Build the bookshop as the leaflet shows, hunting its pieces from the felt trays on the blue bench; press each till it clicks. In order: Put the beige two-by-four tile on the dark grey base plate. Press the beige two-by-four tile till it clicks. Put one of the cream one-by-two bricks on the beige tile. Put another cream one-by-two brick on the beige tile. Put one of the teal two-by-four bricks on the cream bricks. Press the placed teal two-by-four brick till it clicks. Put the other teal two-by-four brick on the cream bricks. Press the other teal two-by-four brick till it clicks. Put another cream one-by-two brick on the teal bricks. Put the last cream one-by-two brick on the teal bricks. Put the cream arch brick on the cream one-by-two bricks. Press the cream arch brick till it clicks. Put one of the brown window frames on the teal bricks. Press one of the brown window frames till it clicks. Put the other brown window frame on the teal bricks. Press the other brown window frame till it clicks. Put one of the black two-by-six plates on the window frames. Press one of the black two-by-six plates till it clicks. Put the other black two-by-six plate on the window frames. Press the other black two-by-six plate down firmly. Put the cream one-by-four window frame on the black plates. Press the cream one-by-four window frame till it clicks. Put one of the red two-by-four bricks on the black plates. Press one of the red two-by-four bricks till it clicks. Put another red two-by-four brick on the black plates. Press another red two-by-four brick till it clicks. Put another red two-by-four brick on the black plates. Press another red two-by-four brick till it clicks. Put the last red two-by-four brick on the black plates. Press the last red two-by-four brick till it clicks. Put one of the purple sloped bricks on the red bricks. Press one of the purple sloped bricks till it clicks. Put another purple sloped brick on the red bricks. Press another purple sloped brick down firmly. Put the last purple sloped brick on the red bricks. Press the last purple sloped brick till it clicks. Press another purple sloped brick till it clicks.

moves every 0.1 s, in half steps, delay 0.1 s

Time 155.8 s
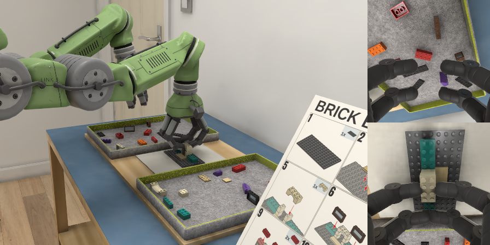C518 R502598499498600507411502455011t518486630i518513630m482506630r482495630e453542436 L469582541524597501496500600024t519520630i518480631m482480631r482520631e396551499

hold
hold
hold
R497496496
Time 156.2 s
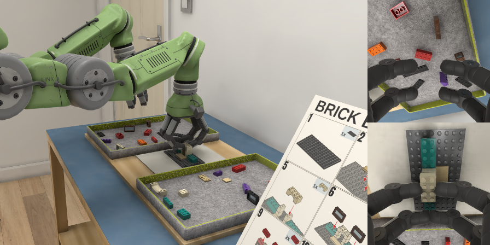C518 R502598499498600507411501455011t518486630i518513630m482506630r482495630e453542436 L469582541524597501496500600024t519520630i518480631m482480631r482520631e396551499

R497494496
R499494497
hold
hold
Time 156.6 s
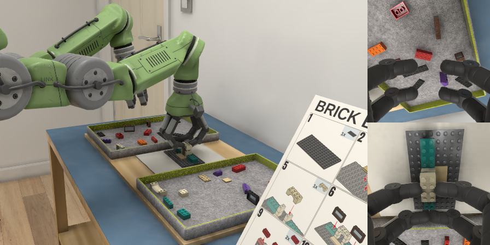C518 R502597499498600507411502455011t518486630i518513630m482506630r482495630e453541436 L469582541524597501496500600024t519520630i518480631m482480631r482520631e396551499

hold
R499502497
R497504496
R498504499
hold
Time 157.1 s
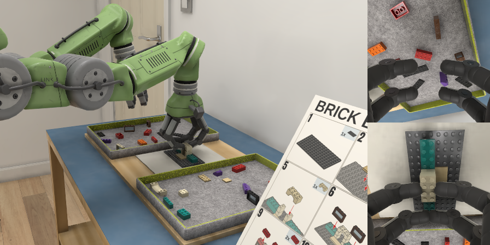C518 R502598499498600507411501455011t518486630i518513630m482506630r482495630e453542436 L469582541524597501496500600024t519520630i518480631m482480631r482520631e396551499

R499500497
R496500494
R498498495
R499498497
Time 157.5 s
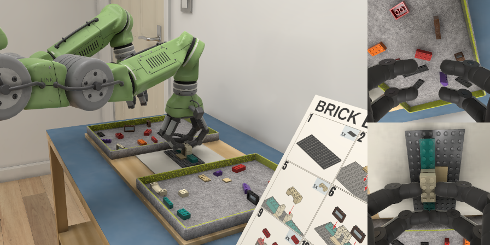C518 R501598499498600507411501455011t518486630i518513630m482506630r482495630e453542436 L469582541524597501496500600024t519520630i518480631m482480631r482520631e396551499

hold
R500500500
hold
R498498499
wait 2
R499502497
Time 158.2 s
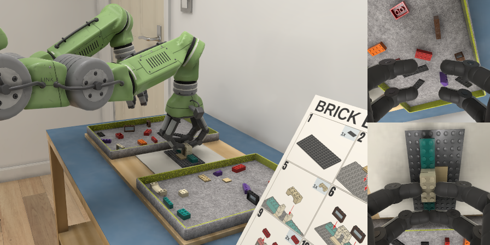C518 R502598499498600507411501455011t518487630i518513630m482506630r482495630e453542436 L469582541524597501496500600024t519520630i518480631m482480631r482520631e396551499

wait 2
R498498499t500505498i500494498m500494497r500506497
Rt500502499i500498499m500498499r500502499
R499498497t500499500i500501500m500501500r500499500
R499498497t500498500
Rt500498500i500501500m500502500r500498500
Rt500498500i500502500m500502500r500498500
Rt500495500i500506500m500507500r500493500
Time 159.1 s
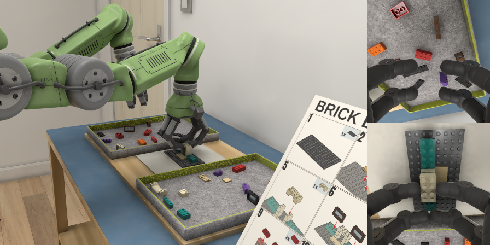C518 R502598499498600507411501455015t518484631i518515631m482508630r482493630e453542436 L469582541524597501496500600024t519520630i518480631m482480631r482520631e396551499

Ri500506500m500510500r500490500
Rt500498500i500503500r500491500
Rt500501500i500499500
Ri500498500r500497500
